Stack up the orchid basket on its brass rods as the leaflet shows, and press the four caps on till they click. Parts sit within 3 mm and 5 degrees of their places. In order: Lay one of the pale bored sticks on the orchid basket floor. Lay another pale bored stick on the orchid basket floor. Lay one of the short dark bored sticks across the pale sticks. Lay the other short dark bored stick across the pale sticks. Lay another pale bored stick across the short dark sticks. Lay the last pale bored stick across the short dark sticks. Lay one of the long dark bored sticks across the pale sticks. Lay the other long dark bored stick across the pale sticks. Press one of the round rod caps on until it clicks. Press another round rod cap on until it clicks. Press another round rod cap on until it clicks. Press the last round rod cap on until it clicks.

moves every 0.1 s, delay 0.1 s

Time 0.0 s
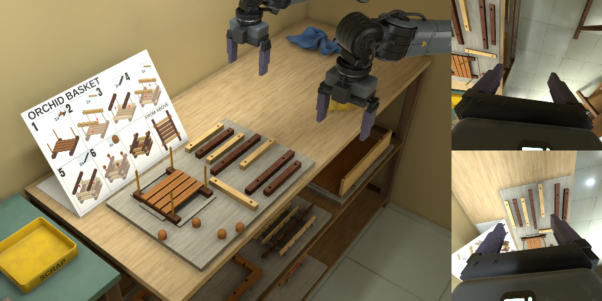C539 R511673547500600500577500436094e590630590 L559664465500600500577500436094e645623493

hold
B500500498
B501501492
B503503484
B505504476
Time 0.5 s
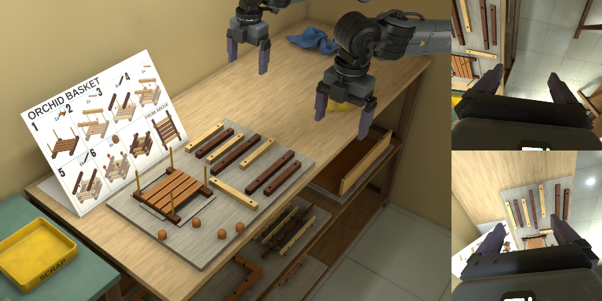C539 R511673549500600500576500435094e590630590 L558664466500600500576500435094e644623493

B506504469
B507505462
B508507455
B509508448
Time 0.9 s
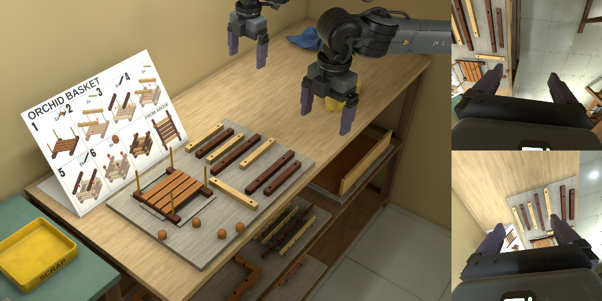C539 R511673558500600500569500427094e594630591 L549664471500600500569500427094e638623489

B510508442
B511508437
B512509433
B513510428
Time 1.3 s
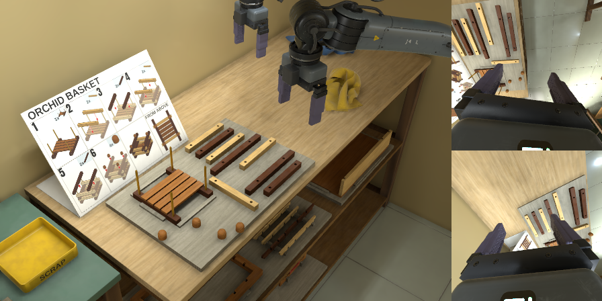C539 R514673575500600500554500416094e601630593 L536664483500600500554500416094e627623484

B514511424
B514511422
B514511421
B515511419
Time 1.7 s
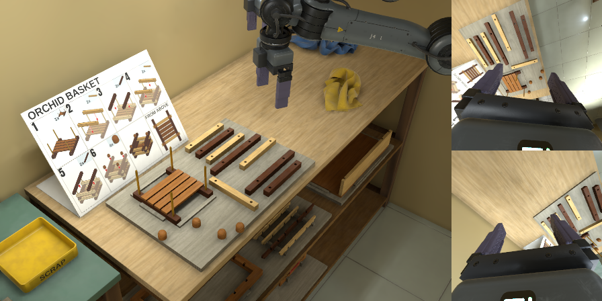C539 R522673595500600500533500406094e611630592 L522664501500600500533500406094e611623480

B515511419
B515511419
B514511420
B514511421
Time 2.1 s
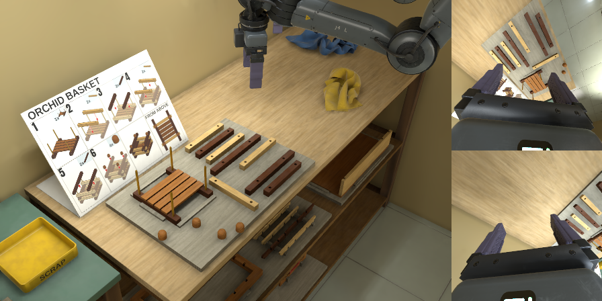C539 R536673614500600500509500400094e621630589 L512664523500600500509500400094e593623481

B514510424
B513510428
B512509432
B511509436
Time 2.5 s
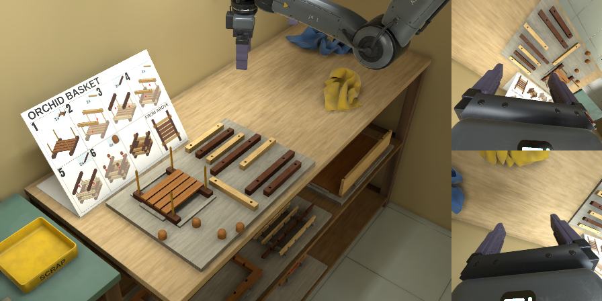C539 R552673628500600500485500401094e629630584 L508664545500600500485500401094e577623485

B511508442
B510508448
B508507454
B507506460
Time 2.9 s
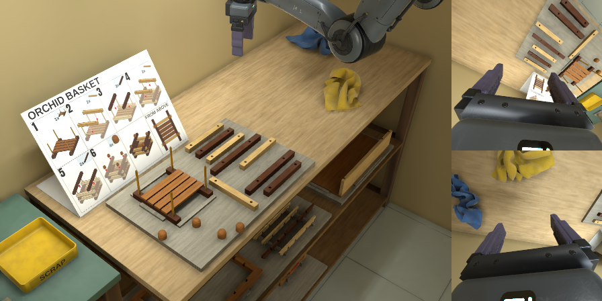C539 R566673636500600500468500405094e635630579 L508664562500600500469500405094e566623491

B506504467
B504503475
B503502483
B501502491
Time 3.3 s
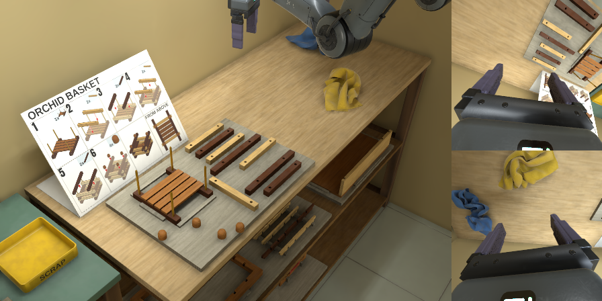C539 R575673639500600500460500408094e638630576 L510664571500600500460500408094e560623496

hold
hold
hold
hold
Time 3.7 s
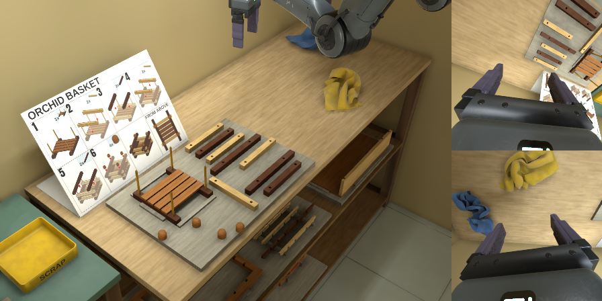C539 R576673639500600500459500409094e638630575 L510664571500600500459500409094e559623496

hold
L498506494500495500460
L495512488500490500460
L494517484500485500460
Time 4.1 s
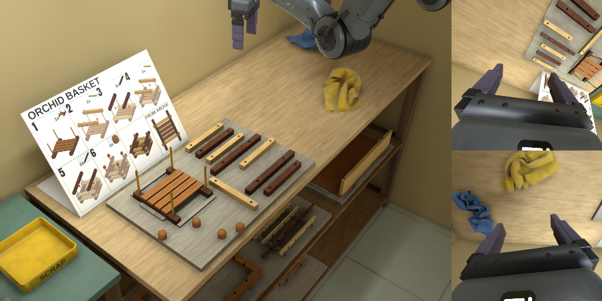C539 R576673639500600500459500409094e638630575 L509666569500600500464500407094e559623496

L493518483500482500500
L493518482500481500460
L493517482500481500460
L494517483500482500472
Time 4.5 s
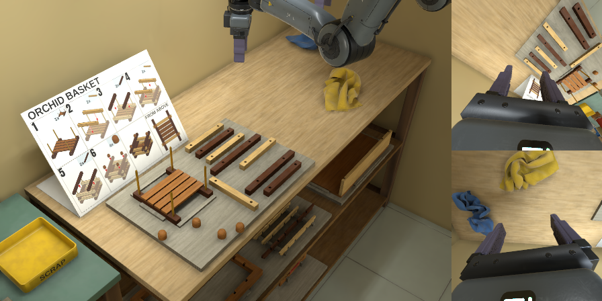C539 R576673639500600500459500409094e638630575 L506674562500600500490500400051e560625491

L494517484500482501500
L494517484500481500500
L493516485500481500500
L494515485500482500500
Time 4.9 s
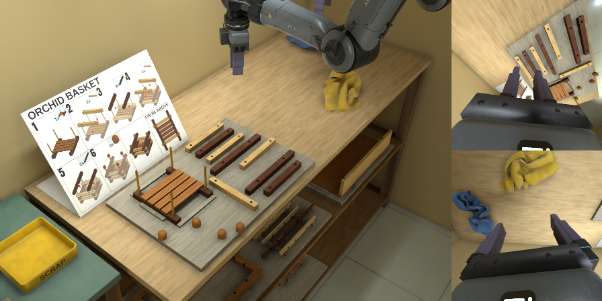C539 R576673639500600500459500409094e638630575 L503682555500600500519500402030e562627487

L494516484500481500500
L494517484500481500500
L494516484500481501500
L494517484500481501500
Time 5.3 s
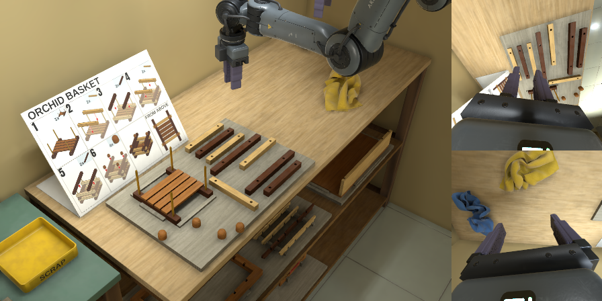C539 R576673639500600500459500409094e638630575 L501689548500600501547500412030e564627485

L493518483499482500500
L493517483500482500500
L493517483500483500500
L496515486500487500500
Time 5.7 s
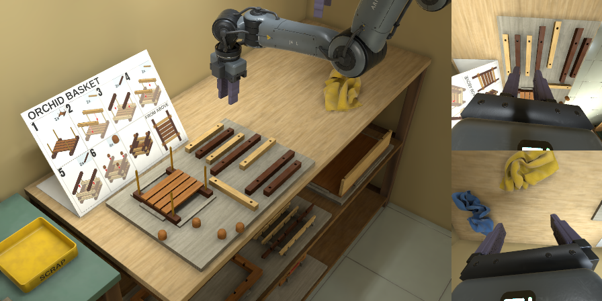C539 R576673639500600500459500409094e638630575 L498697540500600500570500428030e566628485

L496510491500492500500
L498505495500496500500
L499501498
hold
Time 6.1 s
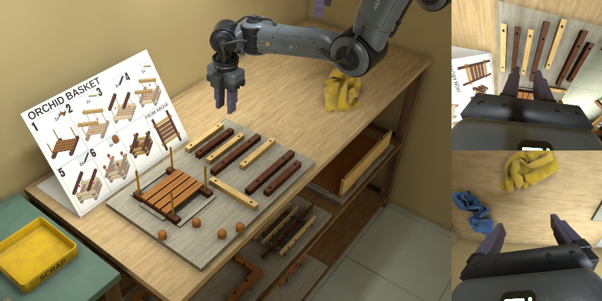C539 R576673639500600500459500409094e638630575 L496700536500600500577500436030e567628486

hold
R500502500 L500502500
R500507500e500507500 L500507500e499507499
R500514500e500516500 L500514500e499516498
R500521500e500521500 L500520499e500521499
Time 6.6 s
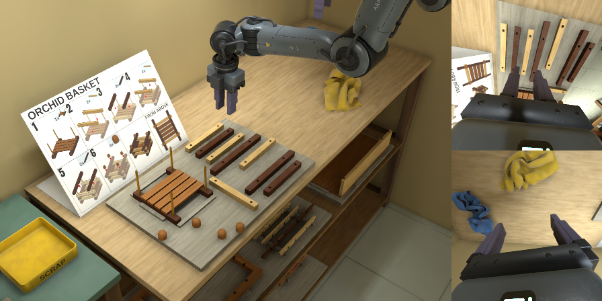C539 R576675639500600500459500409094e638631575 L496702537500600500577500436030e567629486

R500525500e500521499 L500525500e500520502
R500524500e500520499 L500525501e500520502
R500521500e500520500 L500521500e500520500
R500520500e500520500 L500520500e500520500
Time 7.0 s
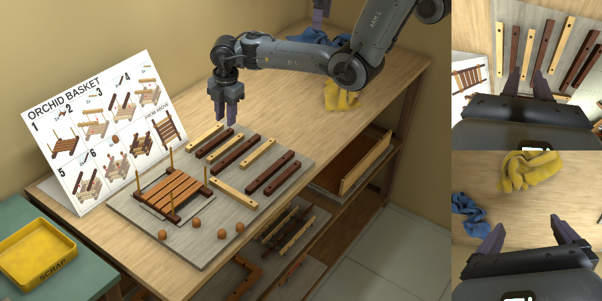C539 R576685639500600500459500409094e638640575 L496712537500600500577500436030e567638486

R500520500e500520500 L500520500e500520500
R500519500e500520500 L500519500e500520500
R500519500e500520500 L500519500e500520500
R500520500e500520500 L500520500e500520500
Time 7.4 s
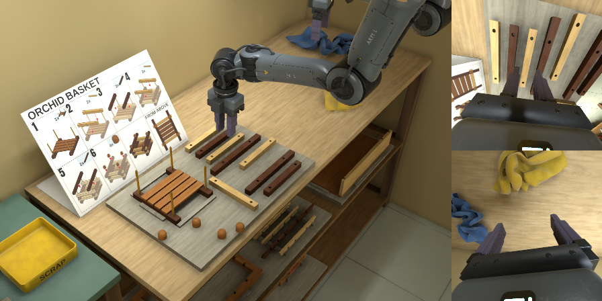C539 R576694639500600500459500409094e638649575 L496721536500600500577500436030e567647486

R500517500e500520501 L501517500e500520499
R500510500e500517501 L500510500e500517497
Re500508501 Le499509498
hold
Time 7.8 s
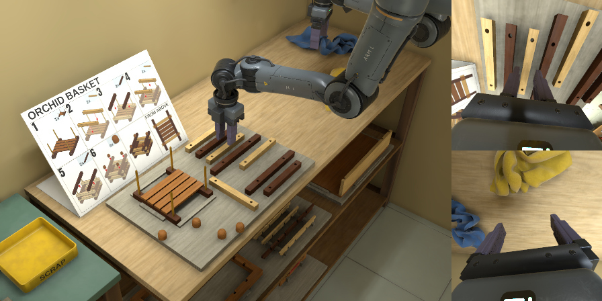C539 R576701639500600500459500409094e638658575 L496728536500600500577500436030e567655486

hold
hold
hold
L500508500
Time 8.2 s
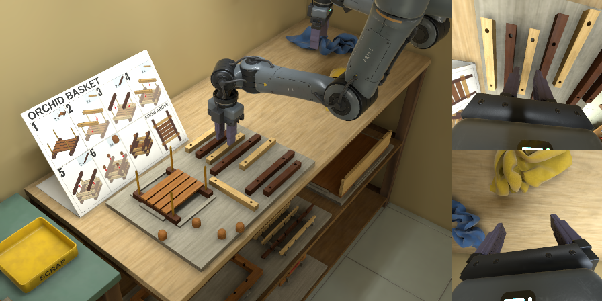C539 R576701639500600500459500409094e638658575 L496728536500600500577500436030e567656486

L500516500
L501517500
L500514500
L500508500
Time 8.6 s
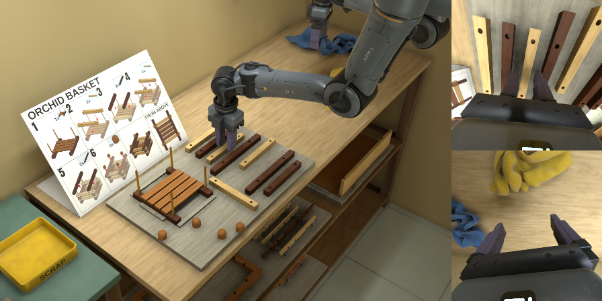C539 R576701639500600500459500409094e638658575 L496734536500600500577500436030e567655488

hold
hold
L500500500500500501469
hold
hold
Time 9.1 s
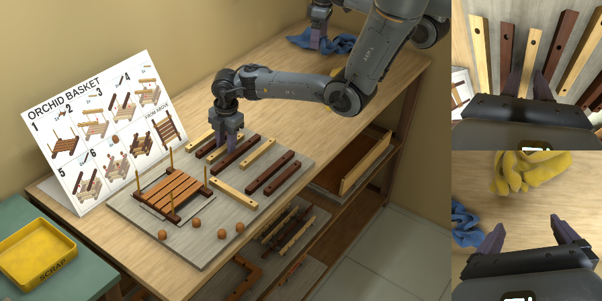C539 R576701639500600500459500409094e638658575 L496735536500600500577500436030e567655488

hold
hold
hold
hold
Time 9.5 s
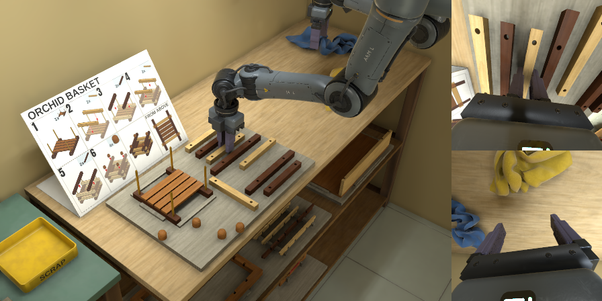C539 R576701639500600500459500409094e638658575 L496735536499600500577501436017e567655488

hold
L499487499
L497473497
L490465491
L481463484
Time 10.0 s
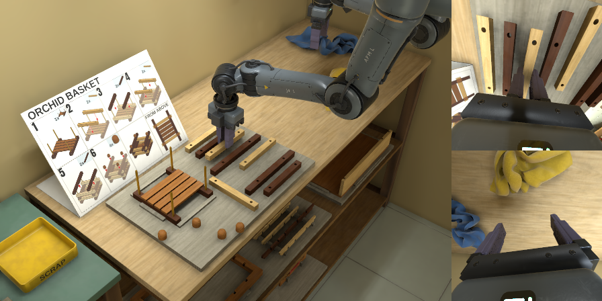C539 R576701639500600500459500409094e638658575 L496729536499600500577501436017e567656486

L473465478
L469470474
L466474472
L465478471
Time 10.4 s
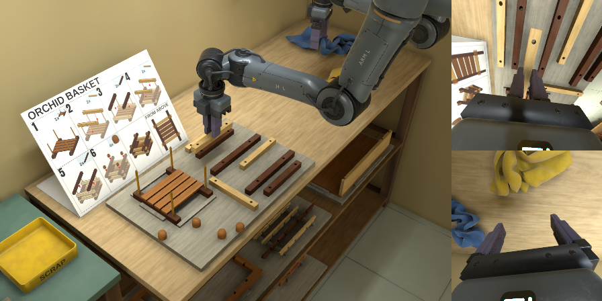C539 R576701639500600500459500409094e638658575 L485714527499600500577501436003e560656480

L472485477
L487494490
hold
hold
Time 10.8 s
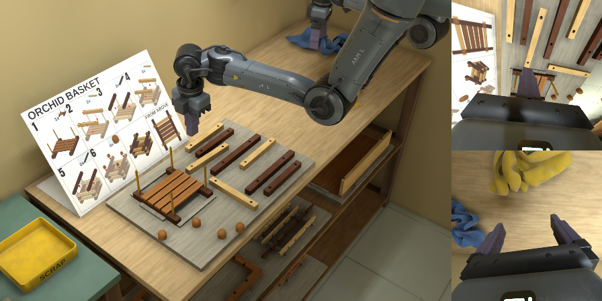C539 R575701639500600500459500409094e638658575 L474708518500600501577501436000e554654479

hold
L502512501500501500531
L506526502500503500500
L509536504500504500500
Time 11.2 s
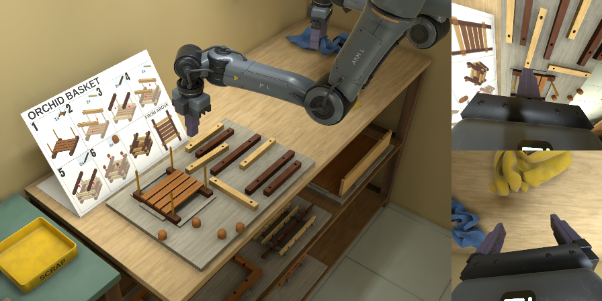C539 R576701639500600500459500409094e638658575 L474710518500600500577501436000e554654479

L508539504500505500500
L506533502500504500500
L504522501
L502511501500501500500
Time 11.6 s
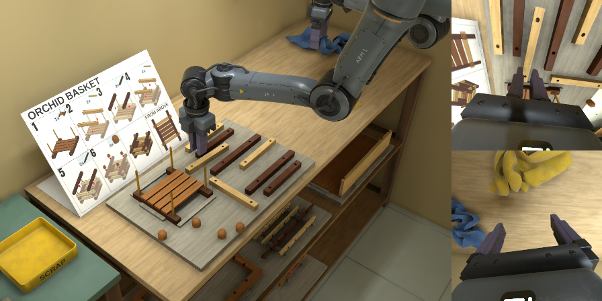C539 R576701639500600500459500409094e638658575 L477725519500600500572500431024e557654483

hold
hold
hold
L500508499
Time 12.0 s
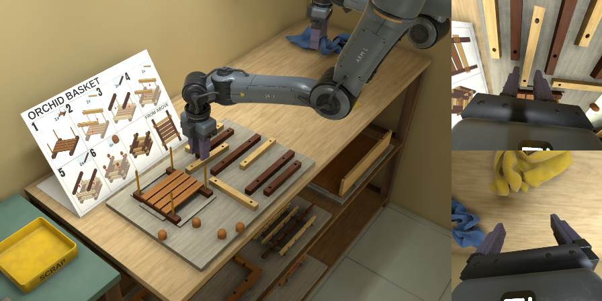C539 R576701639500600500459500409094e638658575 L478728520500600500572500430031e558654484

L500516499
L500516500
L500513501
L499508501
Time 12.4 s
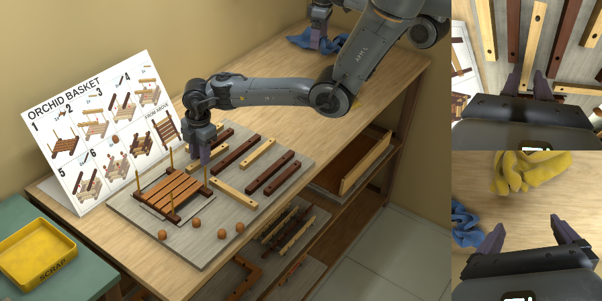C539 R576701639500600500459500409094e638658575 L478733519500600500572500430031e557654486

hold
hold
L501500500500500500469
hold
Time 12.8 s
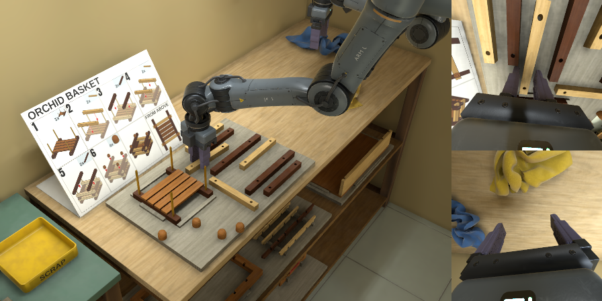C539 R576701639500600500459500409094e638658575 L478735520500600500572500430031e556653487

hold
hold
hold
hold
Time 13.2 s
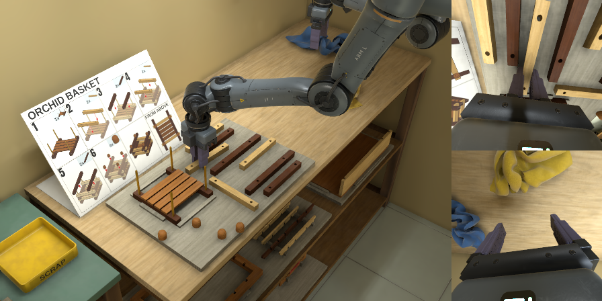C539 R576701639500600500459500409094e638658575 L478735520500600500572500430017e556653487

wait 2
L500486499
L499471499
L497460497500499500500
L493453494500498500500
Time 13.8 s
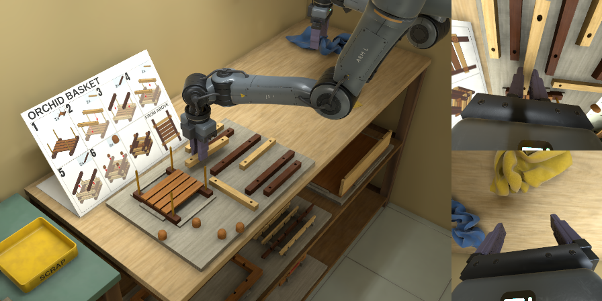C539 R576701639500600500459500409094e638658575 L478727519500600500572500430017e558654485

L486453489
L479457483499498499500
L471466476499497499500
L465476471500498500500
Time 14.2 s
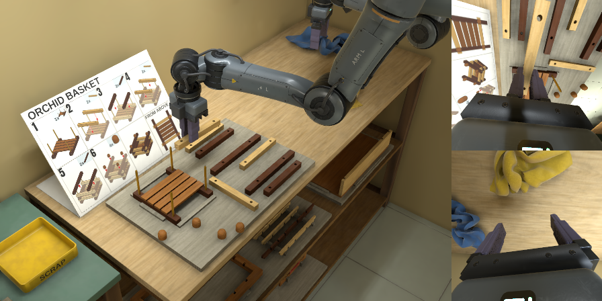C539 R576701639500600500459500409094e638658575 L471707513500600500574500433017e553654478

L462486468500498500500
L461494467
L462501468500498501500
L465506471500498501500
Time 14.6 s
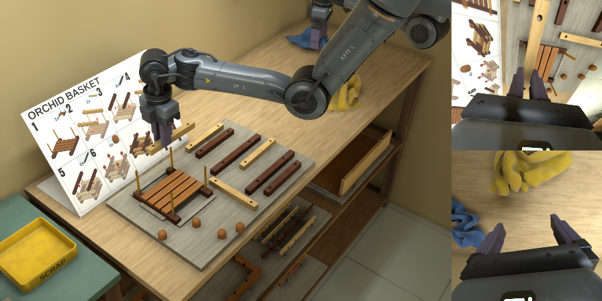C539 R576701639500600500459500409094e638658575 L454702499500600500576500435017e541649477

L476512480
L487514489
L496510496
hold
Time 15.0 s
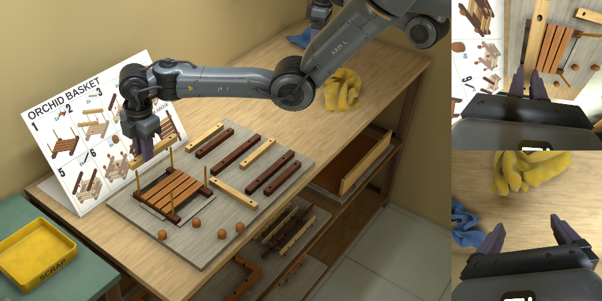C539 R576701639500600500459500409094e638658575 L445707492500600500577500436017e533644478

hold
L499504501500499500500
L499508501
L500510500
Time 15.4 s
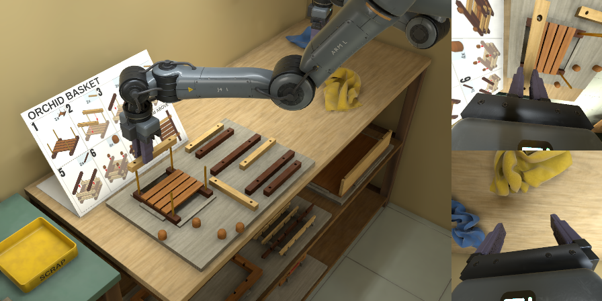C539 R576701639500600500459500409094e638658575 L444709492500600500577500436017e533644479

L500512500
L500519500
L500526500
L500533500
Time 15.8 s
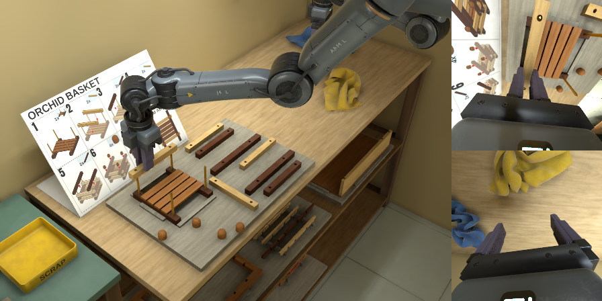C539 R576701639500600500459500409094e638658575 L444716492500600500577500436017e531643480

L500536500
L500530500
L500519500500500500513
L500509500
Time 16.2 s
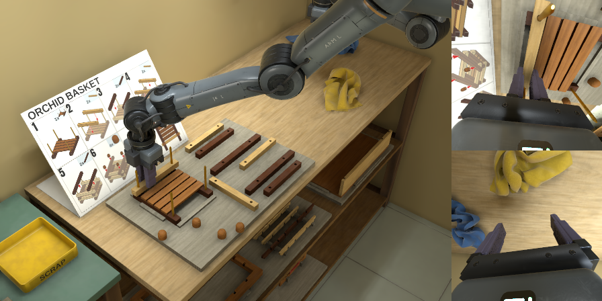C539 R576701639500600500459500409094e638658575 L444730492500600500577500436017e526639482

hold
hold
hold
hold
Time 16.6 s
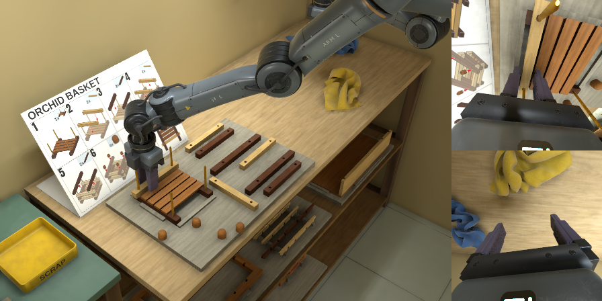C539 R576701639500600500459500409094e638658575 L444731492500600500577500436030e525637482

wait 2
L499487500
L499474500
L501466503
L505464507
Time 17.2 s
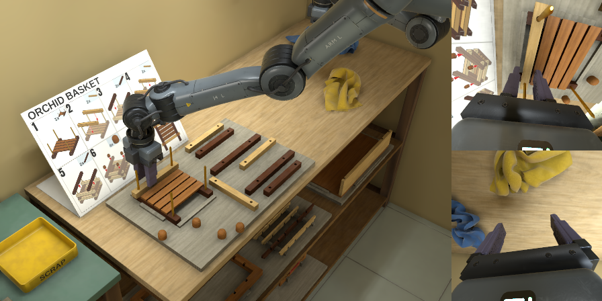C539 R576701639500600500459500409094e638658575 L444725492500600500577500436030e528640481

L508467512
L511473517
L514480524
L518487529
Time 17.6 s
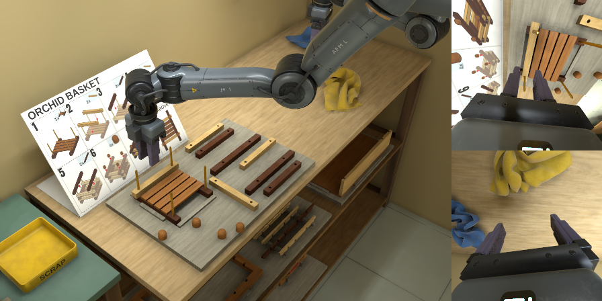C539 R576701639500600500459500409094e638658575 L447711497500600500577500436030e535645481

L522494535
L525499540
L526505543
L526510542
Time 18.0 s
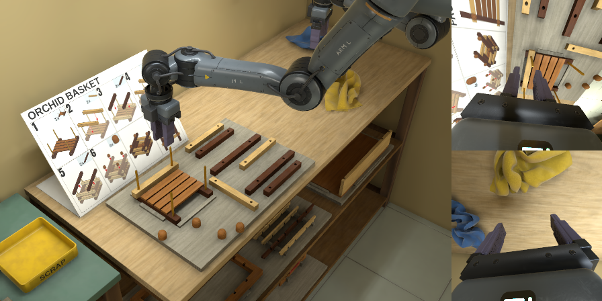C539 R576701639500600500459500409094e638658575 L457708512500600500577500436030e541648484

L526515542
L525517540
L524519540
L523522539
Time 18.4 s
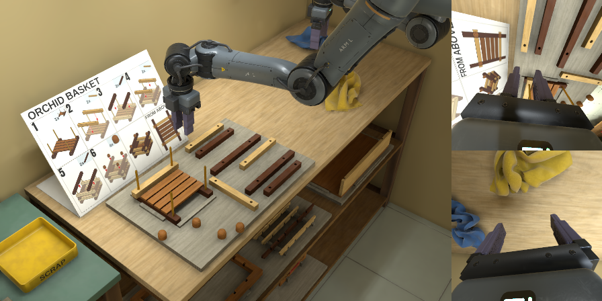C539 R576701639500600500459500409094e638658575 L468714530500600500577500436030e546648491

L522524536e508497518
L519524532
L514521522
L508516514
